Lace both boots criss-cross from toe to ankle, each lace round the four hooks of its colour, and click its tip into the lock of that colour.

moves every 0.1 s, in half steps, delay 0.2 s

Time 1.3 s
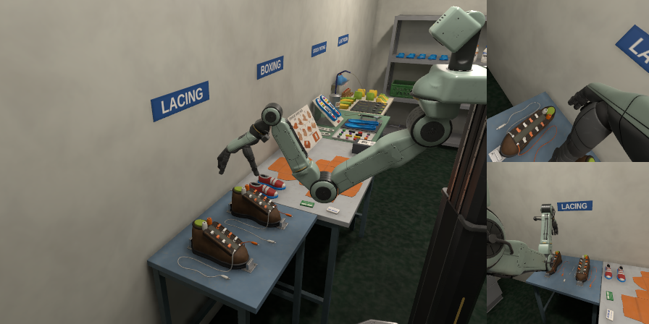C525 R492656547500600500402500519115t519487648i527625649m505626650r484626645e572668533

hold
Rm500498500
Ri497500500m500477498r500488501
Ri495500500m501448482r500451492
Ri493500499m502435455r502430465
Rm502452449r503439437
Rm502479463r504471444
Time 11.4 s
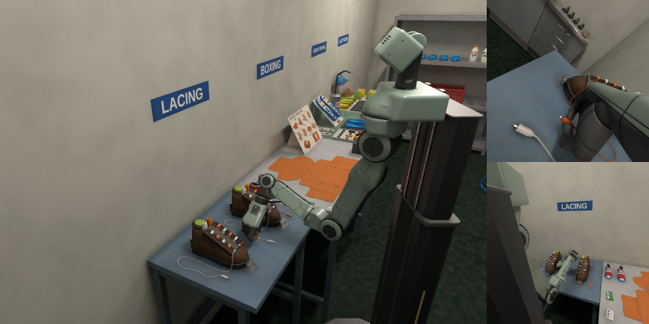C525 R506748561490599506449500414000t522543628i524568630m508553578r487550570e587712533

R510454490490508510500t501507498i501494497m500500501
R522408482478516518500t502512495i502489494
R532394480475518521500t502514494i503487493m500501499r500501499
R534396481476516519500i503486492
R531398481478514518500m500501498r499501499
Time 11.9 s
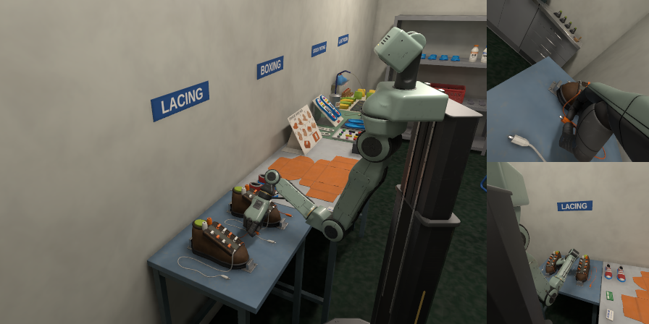C525 R509735559481598498443487419000t522544628i524568630m508553579r487550569e592713532

R529398480478512518500r499501499
R529398480478510518500m500500499
R531398481477508515500
R531398481479504514500
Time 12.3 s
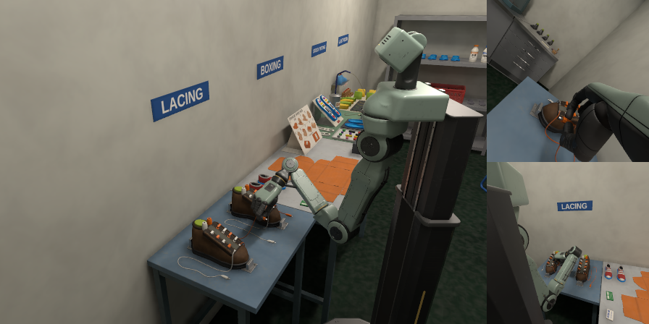C525 R515712554466593485438466429000t522545628i528568630m508554577r486552568e597714531

R528398482481502513500
R525398482483500512500
R526396480484498510500
R525396479485496509500
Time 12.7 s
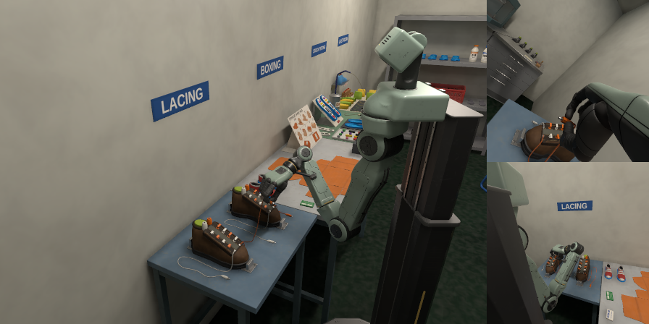C525 R521689549455586474440450437000t522545628i528568631m508554576r486552568e596713535

R522394479485494509500t504512494i500486491
R519394480486492507500
R519396480488490505500
R515396479488490505500
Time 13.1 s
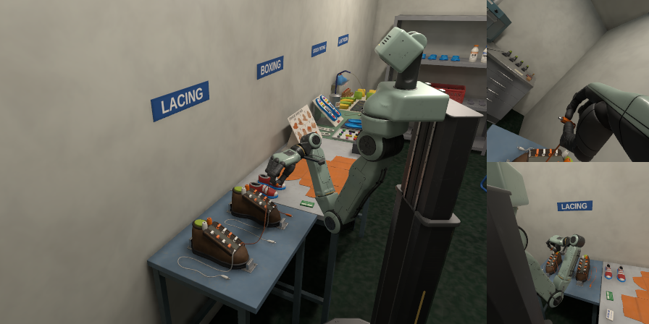C525 R526666544450579465446440441000t522545628i526568631m508554576r486552568e591709547

R512394476488490505500
R509392474487490503500
R504394473486492501500
R497394472486492501500
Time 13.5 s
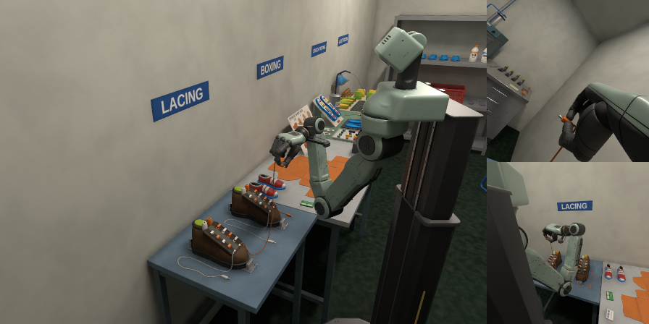C525 R530642539451575456452434443000t523544628i525568630m508554576r486552568e581699564

R490396468484492500500
R479398465484494497500
R469402462484496497500
R455410458483496496500
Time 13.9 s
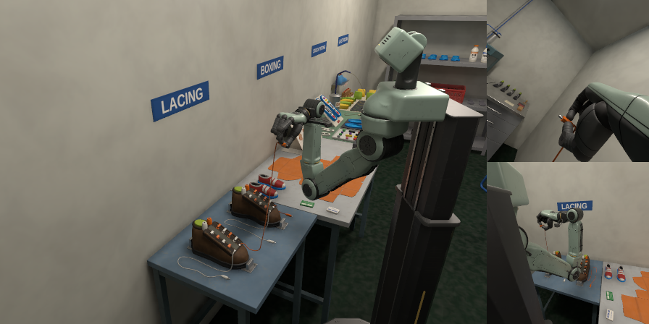C525 R529619532454570446454429447000t523544628i525568630m508554576r486552568e568684576

R440418456481498495500
R426432455481500492500
R414450453480500489500
R403470454480504486500
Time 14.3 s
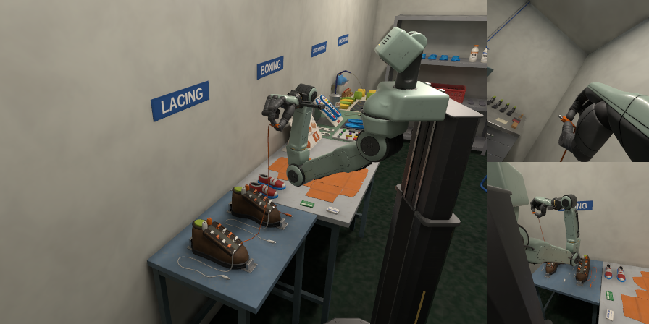C525 R518600523458565437452425455000t523544628i525568630m508554576r486552568e551671575

R396486456481506485500
R396496456484508485500
R396504456486508486500
R396510456487510484500
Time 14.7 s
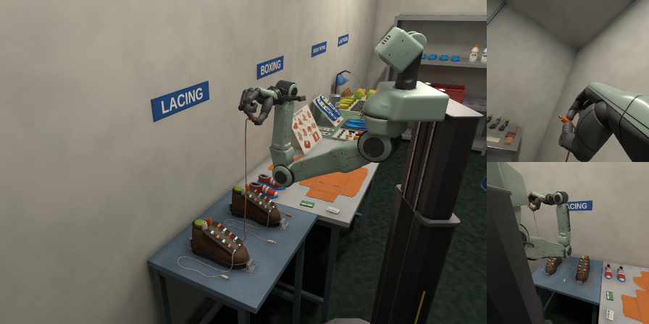C525 R497594513465560429443426466000t523544628i525568630m508554576r486552568e537669561

R397516455488512483500
R401522453490512484500t502512495
R403532451491512485500
R408540448493512484500
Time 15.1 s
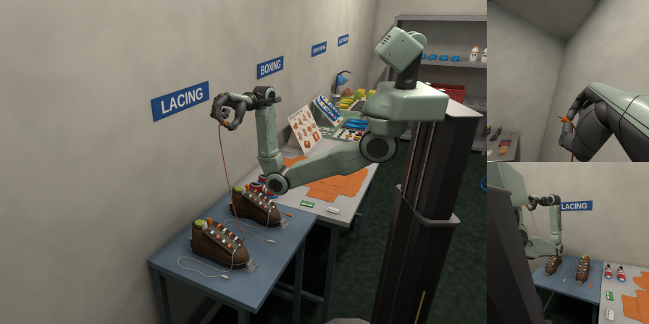C525 R474596503468558425432431476000t523544628i525568630m508554576r486552568e530670546

R413544445494512482500
R419552441495512483500
R425558436498512483500
R432564434498512483500
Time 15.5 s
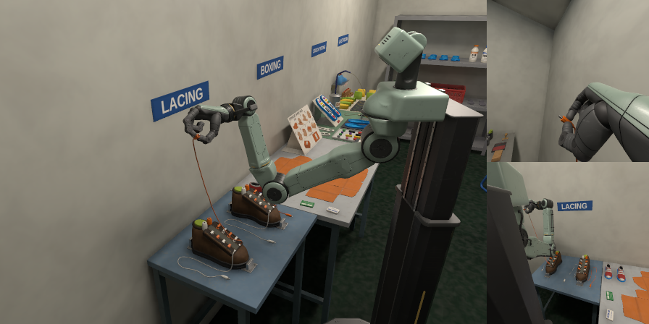C525 R455605492470558424422440485000t523544628i525568630m508554576r486552568e527672533

R437566435498512483500
R439570435498512483500
R441574436498512483500
R441578439501514483500
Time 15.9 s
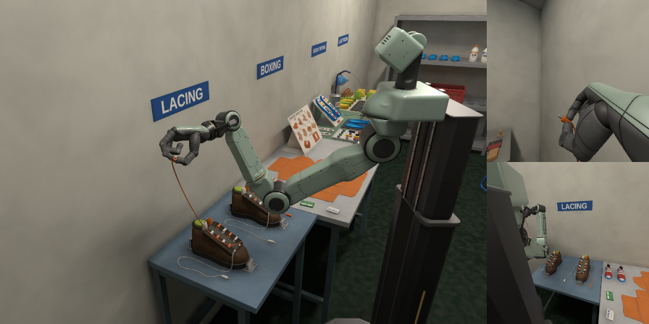C525 R440619478472560425413451492000t523544628i525568630m508554576r486552568e528674521

R442580445501516483500
R438582452501518483500
R434582461503520484500
R430580469503520484500
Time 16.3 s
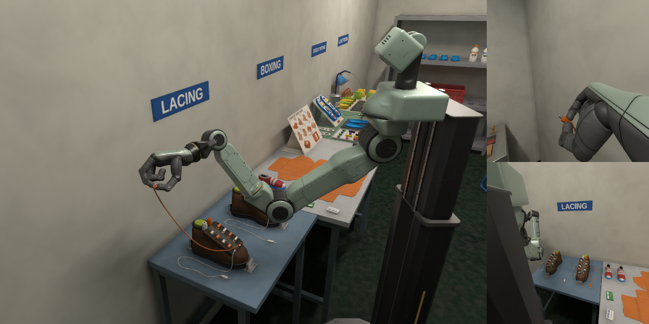C525 R427636466474564428407463501000t523544628i525568630m508554576r486552568e529676511

R427580476503522487500
R422580485503522490500
R420578494504524493500
R418572500504524495500
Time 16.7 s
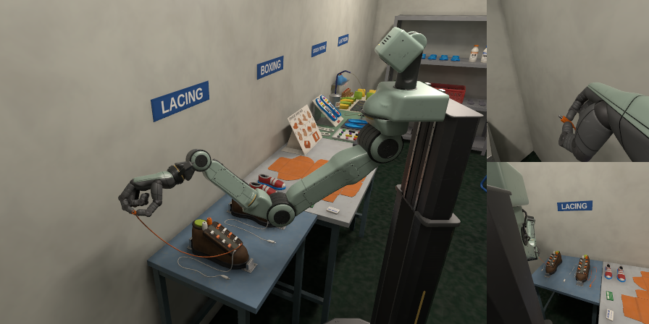C525 R411653460471568432405474515000t523544628i525568630m508554576r486552568e527673505

R418570503504522498500
R425562506503520503500t501512495i503485490
R434552508503520505500
R441544512505518507500
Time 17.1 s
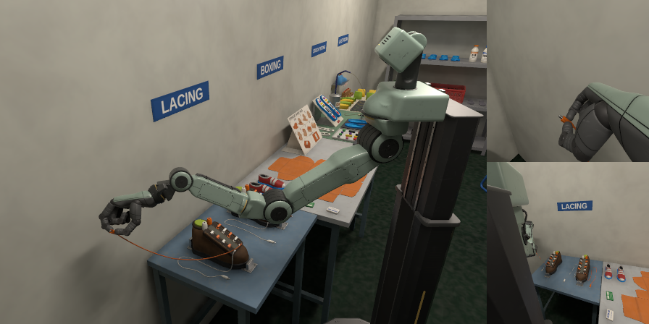C525 R393669461464570439407477529000t523544628i525568630m508554576r486552568e522665502

R449532515505516512500
R456524519504514514500
R459522521504512514500
R465518518503510513500
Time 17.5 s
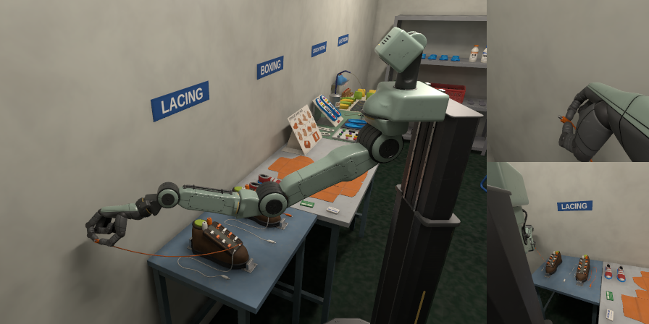C525 R380677464453569445413471539000t523544628i526568630m508554576r486552568e518658500

R482510509502506507500
hold
Rt501508497i501488492m500500499r500500499
Rt501504499i500492495
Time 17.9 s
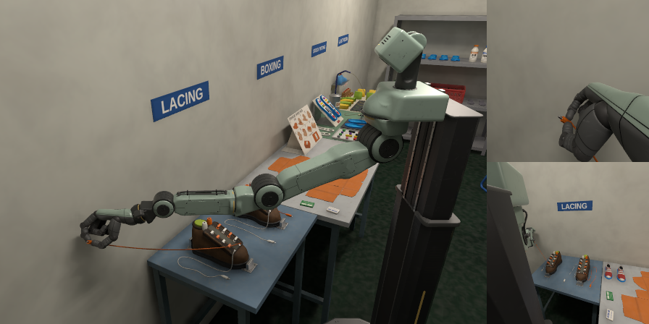C525 R374679467445566449417464543000t523544628i526568630m508554576r486552568e516652500

Ri500493495
R500498503
R501474521500504503500
R504444542499508504500
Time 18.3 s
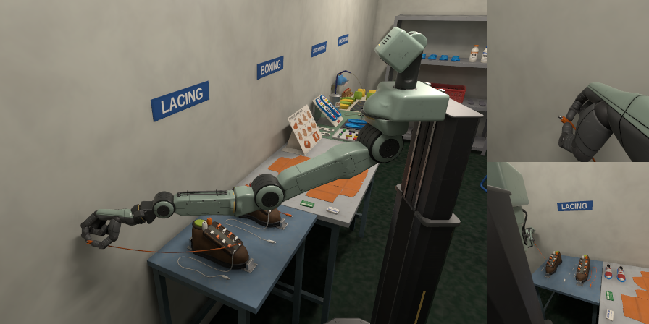C525 R374680467445566449417464543000t523543629i525568630m508554575r486552567e516653500

R512430549496508505500
R523430542495504503500t500506497
R531430535493504502500t501508496i502491494
R538426539492504504500t501510495i502489493
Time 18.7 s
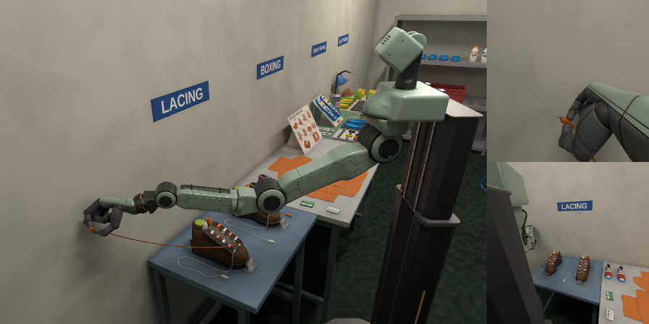C525 R376668476441564451420463548000t523543629i525568630m508554575r486552567e519660503

R544422541491502505500t501512495i503487492
R550420546489502507500t501513494i503486491
R552420553488502508500
R555426556487502510500
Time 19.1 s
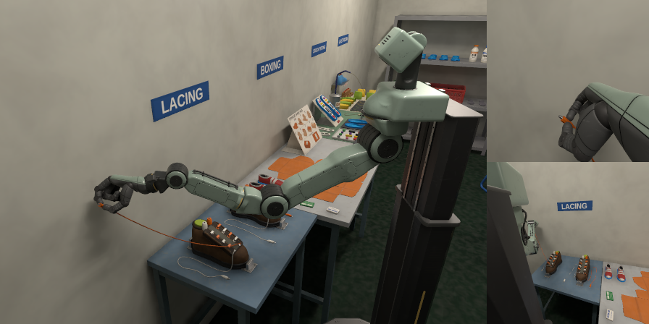C525 R385650484437559449423463552000t523544628i527567630m508554575r486552567e523668508

R556430558488502511500t502512495
R557434562489500514500
R559438567487500515500
R564446568487500515500
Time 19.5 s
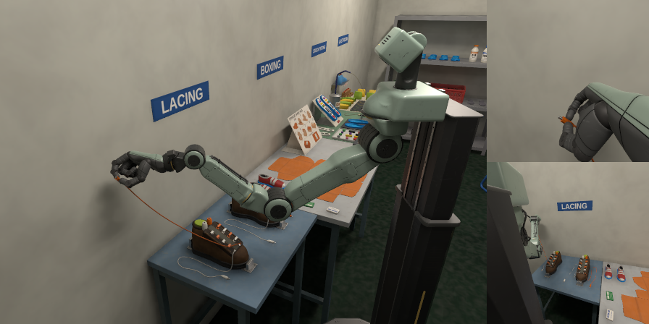C525 R397634497431548446427462557000t522544628i526568630m508554575r486552567e528675515

R567448570486500517500
R571454568486500517500
R574458568488500518500
R576460565488502521500
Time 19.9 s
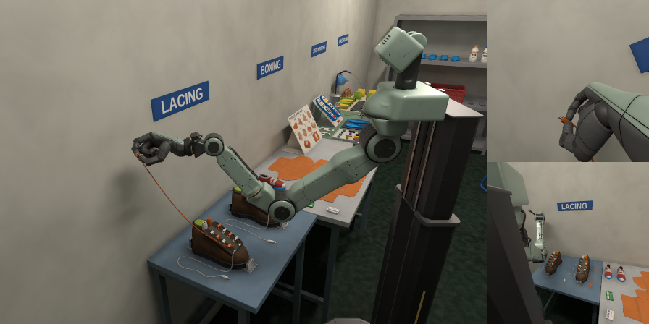C525 R412621512426534442433459562000t522544628i526568630m508554575r486552567e534682523

R580464563488502521500
R583468563489500520500
R584470561489500520500
R586472560488502521500
